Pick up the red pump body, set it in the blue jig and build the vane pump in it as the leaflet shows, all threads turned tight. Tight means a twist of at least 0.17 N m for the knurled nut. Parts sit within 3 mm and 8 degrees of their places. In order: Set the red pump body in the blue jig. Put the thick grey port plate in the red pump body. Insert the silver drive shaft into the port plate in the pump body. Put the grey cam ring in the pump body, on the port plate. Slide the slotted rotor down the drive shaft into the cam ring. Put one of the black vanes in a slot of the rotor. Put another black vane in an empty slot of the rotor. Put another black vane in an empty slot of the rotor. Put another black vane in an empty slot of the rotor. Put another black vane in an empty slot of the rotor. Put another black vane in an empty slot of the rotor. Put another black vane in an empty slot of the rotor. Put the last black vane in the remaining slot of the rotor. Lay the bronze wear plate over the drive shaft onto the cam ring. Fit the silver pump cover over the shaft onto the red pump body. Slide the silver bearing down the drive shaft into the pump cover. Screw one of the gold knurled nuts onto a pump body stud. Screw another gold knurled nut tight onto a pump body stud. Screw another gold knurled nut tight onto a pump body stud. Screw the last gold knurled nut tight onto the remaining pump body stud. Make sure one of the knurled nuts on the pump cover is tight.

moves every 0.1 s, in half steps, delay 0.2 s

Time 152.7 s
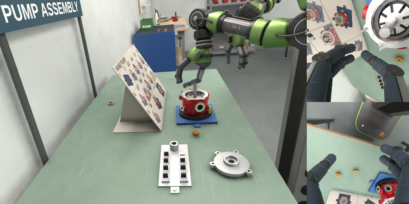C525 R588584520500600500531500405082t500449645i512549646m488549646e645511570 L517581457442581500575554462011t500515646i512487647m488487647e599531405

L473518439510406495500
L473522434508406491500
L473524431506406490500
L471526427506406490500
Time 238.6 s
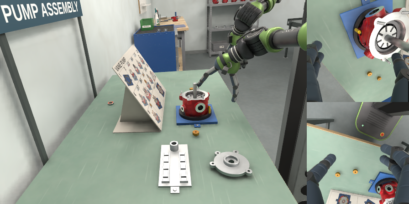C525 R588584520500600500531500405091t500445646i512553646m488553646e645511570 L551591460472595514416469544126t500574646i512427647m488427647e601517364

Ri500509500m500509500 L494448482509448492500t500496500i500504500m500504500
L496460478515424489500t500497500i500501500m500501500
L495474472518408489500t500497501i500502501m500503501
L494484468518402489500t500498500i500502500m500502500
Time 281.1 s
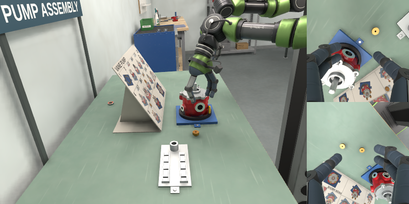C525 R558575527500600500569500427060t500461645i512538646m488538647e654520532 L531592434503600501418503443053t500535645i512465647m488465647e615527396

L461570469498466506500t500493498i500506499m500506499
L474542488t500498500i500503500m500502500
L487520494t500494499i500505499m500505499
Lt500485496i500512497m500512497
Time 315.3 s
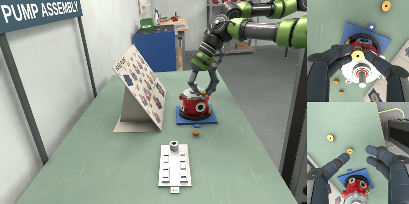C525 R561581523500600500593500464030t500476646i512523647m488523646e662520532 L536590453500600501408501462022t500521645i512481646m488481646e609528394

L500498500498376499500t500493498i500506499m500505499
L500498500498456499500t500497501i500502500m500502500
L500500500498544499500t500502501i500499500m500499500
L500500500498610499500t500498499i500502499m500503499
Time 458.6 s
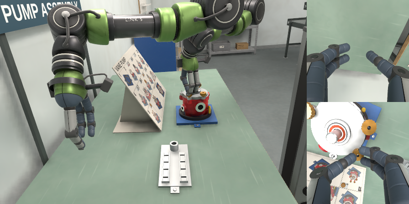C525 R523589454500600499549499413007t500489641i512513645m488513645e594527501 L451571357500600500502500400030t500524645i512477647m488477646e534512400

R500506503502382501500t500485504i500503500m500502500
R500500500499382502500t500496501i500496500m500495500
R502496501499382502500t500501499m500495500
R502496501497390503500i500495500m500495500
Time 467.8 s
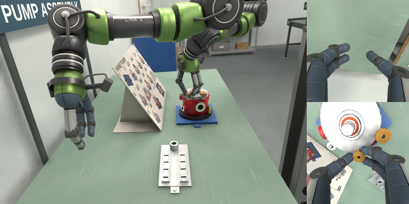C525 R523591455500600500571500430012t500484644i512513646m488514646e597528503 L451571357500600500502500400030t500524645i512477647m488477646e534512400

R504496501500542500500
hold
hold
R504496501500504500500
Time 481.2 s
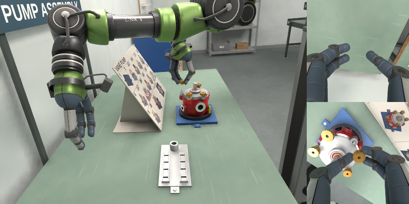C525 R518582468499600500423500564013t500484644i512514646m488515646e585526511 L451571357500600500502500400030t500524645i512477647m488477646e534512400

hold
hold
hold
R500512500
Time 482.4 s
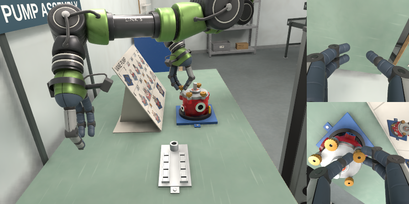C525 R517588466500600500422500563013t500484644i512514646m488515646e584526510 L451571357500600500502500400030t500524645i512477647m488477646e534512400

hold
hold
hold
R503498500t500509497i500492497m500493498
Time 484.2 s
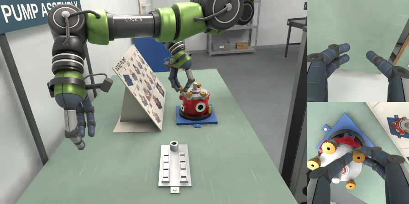C525 R517590466500600500437500578014t500483645i512513646m488515646e588527512 L451571357500600500502500400030t500524645i512477647m488477646e534512400

R502496501499644502500
R502498501497642500500t500507498i500494498
R503498500497640503500i500495498m500495498
R503498500497598503500t500504499i500497499m500497499
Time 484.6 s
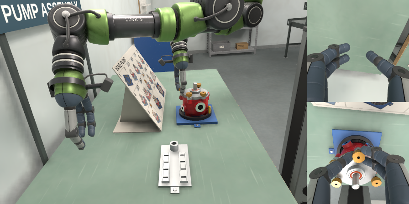C525 R517590466501600501513499599014t500483645i512514646m488515646e601531517 L451571357500600500502500400030t500524645i512477647m488477646e534512400

R503498500497516503500t500501500i500499500m500499500
R504498501499434502500t500499500i500501500m500501500
R504498501502382501500t500497500i500502500m500502500
R503498500502362501500t500496500i500503500m500504500
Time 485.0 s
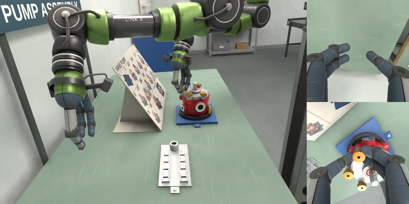C525 R517590467500600500553500585016t500482645i512515647m488516646e604531518 L451571357500600500502500400030t500524645i512477647m488477646e534512400

R503498500500356500500i500503500m500505500
R503498500498356499500t500502499i500498499m500499500
R504498501498354499500t500508498i500493498m500494499
R504496501498390499500t500505500i500498500m500496500
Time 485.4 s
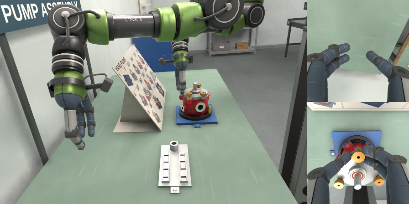C525 R517590466499600501479499598023t500478646i512518647m488520646e593529514 L451571357500600500502500400030t500524645i512477647m488477646e534512400

R504496501500474497500t500503499i500498499m500499499
R502498501500560497500t500507497i500494498m500496498
R503498503500616497500t500509496i500492497m500494497
R503498503500638500500m500493498
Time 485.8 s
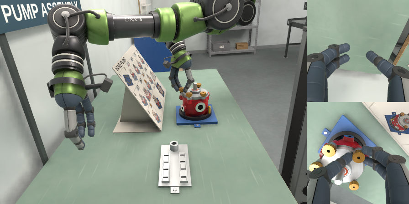C525 R517590466499600500437500577016t500483645i512515646m488517646e588527512 L451571357500600500502500400030t500524645i512477647m488477646e534512400

R503496503499644502500t500509497m500493498
R503496503499646502500t500509496
R504496501497644503500t500510496i500492497m500493498
R503496500497614503500t500507498i500495499m500495499
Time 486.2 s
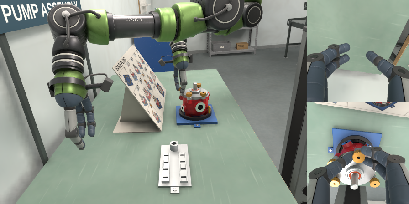C525 R517590467501600501518499598014t500483644i512513646m488515645e600531517 L451571357500600500502500400030t500524645i512477647m488477646e534512400

R504496498497532503500t500502500i500499500m500499500
R504498498499450502500t500499500i500501500m500501500
R506498500499390502500t500498500i500502500m500503500
R503498500500366500500t500497500i500503500m500504500
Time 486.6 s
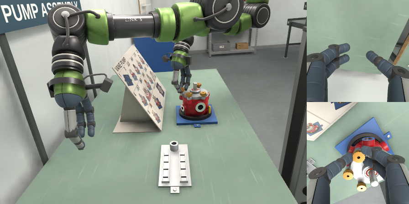C525 R517590467500600500555500584015t500482645i512514646m488516646e605531518 L451571357500600500502500400030t500524645i512477647m488477646e534512400

R503498500499358502500
R500496500498356499500m500500501
R502498501498354499500t500504499i500496499m500496500
R502496501498376499500t500510497i500492498m500493498
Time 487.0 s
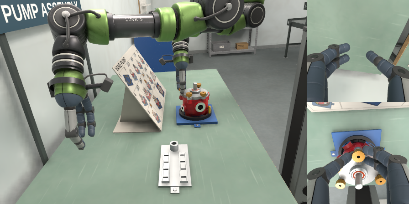C525 R518590466499600501484499599022t500479645i512517646m488519646e594529515 L451571357500600500502500400030t500524645i512477647m488477646e534512400

R504498501498456499500t500503501i500498500m500497500
R504498501500546497500t500500501m500499500
R503498503501610498500t500504499i500497499m500495499
R503498503500636500500t500510495i500493497m500491496
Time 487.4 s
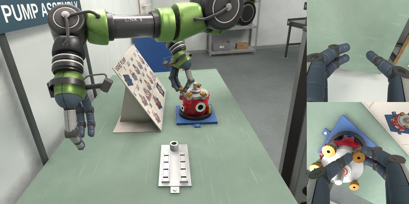C525 R517590466499600499435500576016t500482645i512515646m488517646e588527512 L451571357500600500502500400030t500524645i512477647m488477646e534512400

R503498503499642502500i500493497
R502498501497644500500t500511496i500492498m500490497
R503496500497642500500i500492498
R503496500497626503500t500508497i500494498m500493498
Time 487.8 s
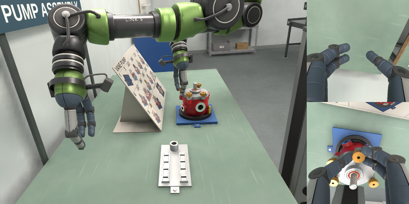C525 R517590467500600501514499599014t500483644i512513645m488515646e600531516 L451571357500600500502500400030t500524645i512477647m488477646e534512400

R503496500497552503500t500503499i500498499m500498499
R504496498497466503500t500499500i500501500m500501500
R503498500499398502500t500498500i500502500m500502500
R503498500500368503500t500497500i500503500m500503500
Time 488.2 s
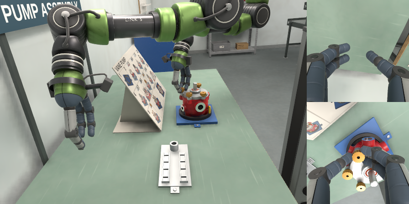C525 R517590467501600500557500582015t500482645i512514646m488515646e605531518 L451571357500600500502500400030t500524645i512477647m488477646e534512400

R501498498499358502500i500502499
R501496498499356502500t500498501i500501501m500499501
R502496501498356499500t500503499i500497499m500497499
R503496503500366497500t500509498i500493499m500493498
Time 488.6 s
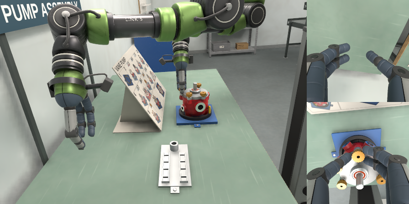C525 R518590466499600501487499599021t500479645i512517646m488518646e595529515 L451571357500600500502500400030t500524645i512477647m488477646e534512400

R503496500500438497500t500512496i500490497m500491497
R503498500500528497500m500492497
R502498501500600500500t500509497i500492497m500491497
R502498501500634500500t500509497m500490497
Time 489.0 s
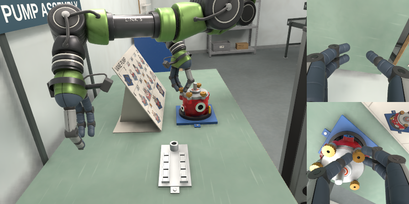C525 R518590466500600500433500575014t500483644i512514646m488515646e587527512 L451571357500600500502500400030t500524645i512477647m488477646e534512400

R502498501499642502500
R502498501497644500500
R502498501499642502500
R503496500499636502500t500508497i500494498m500492497
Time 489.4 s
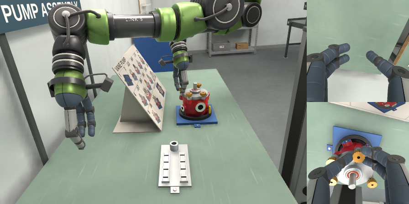C525 R517590466500600501500499600014t500483644i512513646m488515646e599530516 L451571357500600500502500400030t500524645i512477647m488477646e534512400

R503496500497568503500t500504499i500497499m500497499
R503496500497482503500t500499500i500501500m500501500
R504498501499408502500t500498500i500502500m500502500
R503498500502372501500t500497500i500503500m500503500
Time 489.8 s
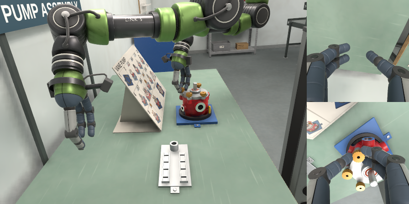C525 R517590467501600500554500584015t500482644i512515646m488515646e605532518 L451571357500600500502500400030t500524645i512477647m488477646e534512400

R503498500499358502500t500498500m500503500
R503498500499356502500t500498501i500500501m500499500
R503498500498356499500t500501500i500498500
R503498500498358499500t500507498i500494498m500494498
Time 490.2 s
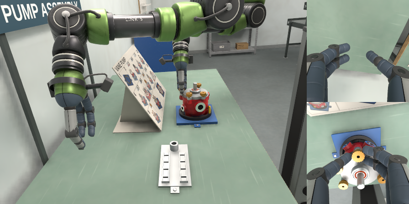C525 R518590466499600501491499600021t500479644i512517646m488518646e595530515 L451571357500600500502500400030t500524645i512477647m488477646e534512400

R503496500500420497500t500512496i500491497m500491497
R503496500500510497500i500492497m500491497
R502498501501590498500t500509497i500492497m500490497
R502498501500630500500
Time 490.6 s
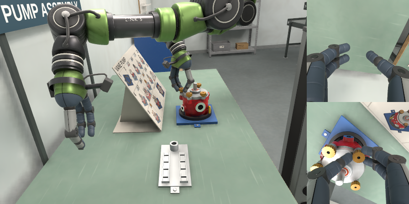C525 R518590466499600499432500574014t500483644i512514646m488515646e587527512 L451571357500600500502500400030t500524645i512477647m488477646e534512400

R503496503499642502500t500506498i500495499m500492498
R502496501497644500500m500493498
R502498501497642500500t500507498i500494498m500492497
R503498500499640502500t500508497
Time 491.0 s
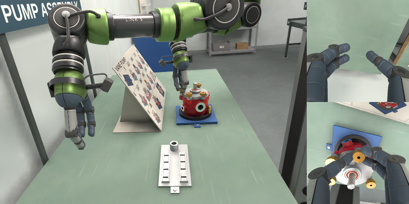C525 R517590466500600501507499600014t500483644i512514646m488515646e599530516 L451571357500600500502500400030t500524645i512477647m488477646e534512400

R503496500497584503500t500504499i500497499m500496499
R504496498499498504500t500499500i500501500m500501500
R503498500500420503500t500498500i500502500m500502500
R504500501502376501500t500497500i500503500m500503500
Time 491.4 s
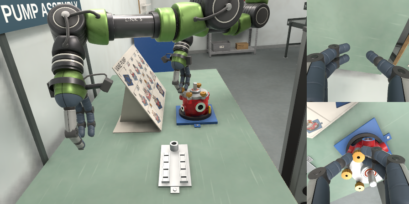C525 R517590467501600500558500581015t500483644i512514646m488515647e605532518 L451571357500600500502500400030t500524645i512477647m488477646e534512400

R503500500500360500500t500497500m500503500
R503498500498356499500
R502496501498354499500t500502501i500498500m500497500
R503496503498354499500t500502501m500497500
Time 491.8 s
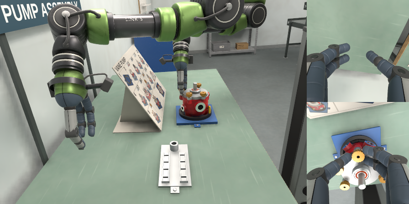C525 R518590466499600501486499599022t500479644i512518646m488518646e596530515 L451571357500600500502500400030t500524645i512477647m488477646e534512400

R504496501498380499500t500503501
R504496501500424497500t500499500i500501500
R504498501t500504498i500497499m500496498
Rt500509496i500493497m500492497
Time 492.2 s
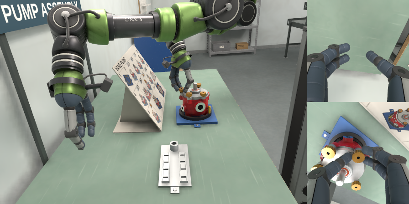C525 R517590466499600499428500569018t500481645i512516646m488516647e585526511 L451571357500600500502500400030t500524645i512477647m488477646e534512400

Rt500511496i500491497m500490497
Rm500491497
R502498501500508500500t500505499i500495499m500494498
R502498501500546500500
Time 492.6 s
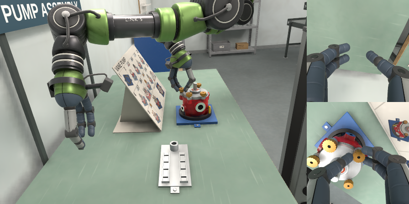C525 R518590466500600500422500562014t500483644i512515646m488515646e584526510 L451571357500600500502500400030t500524645i512477647m488477646e534512400

R502498501500592500500
R502498501500626500500
R504498501499640502500t500506498
R504498501499642502500m500493498
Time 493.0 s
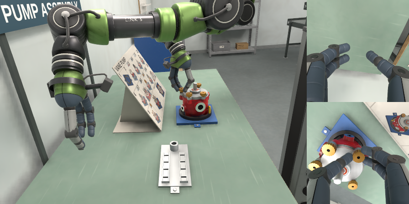C525 R517590466500600500444500583015t500483644i512514646m488515646e590528513 L451571357500600500502500400030t500524645i512477647m488477646e534512400

R503498500499644502500t500508497i500495498m500492497
R502500501499642502500t500509497i500494498m500492497
R503498500497630503500t500508497m500493498
R503498500497558503500t500503499i500498499m500498499
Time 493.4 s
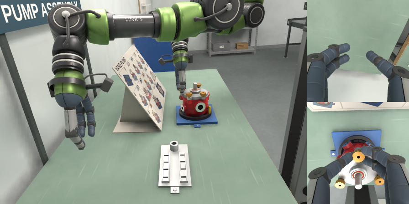C525 R517590466501600501523499597014t500483644i512514646m488515646e602531517 L451571357500600500502500400030t500524645i512477647m488477646e534512400

R503498500497472503500t500499500i500501500m500501500
R504500501499402502500t500497500i500502500m500502500
R504500501502368501500t500496500i500503500m500503500
R503498500500358500500t500497500i500503500m500504500
